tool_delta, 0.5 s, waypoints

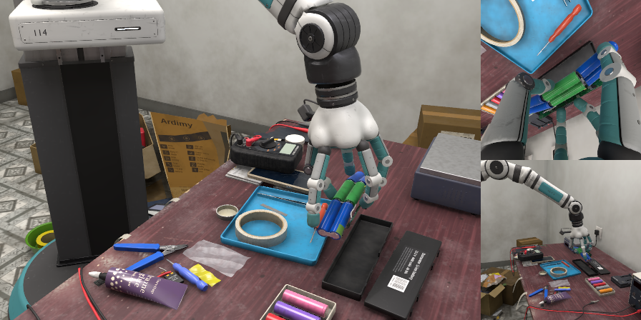R 176 385 646, 21 97 -11, 85 -24 -46, 47, tips 0 -30 145, 90 -29 145, 18 27 146, -19 27 146, -89 -29 145. Camera 1254, 0 45 89, 100 0 0

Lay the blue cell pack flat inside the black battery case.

R501508502499500500486t500526486i500500500m485475484r515474484l500500500
